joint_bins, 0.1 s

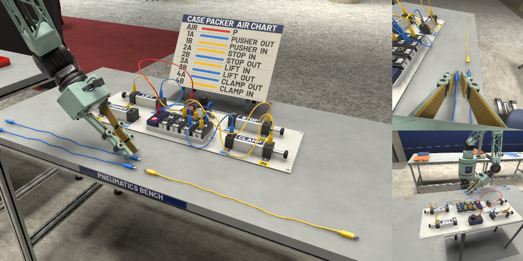R joints -2 54 105 -69 49 -28, 791 -218 36, 0 -71 -71, -100 0 1, 21. Torso joints 167. Camera 128 -725 567, 80 34 -49, 41 -91 3

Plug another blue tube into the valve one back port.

128 129 128 127 128 128 31 128
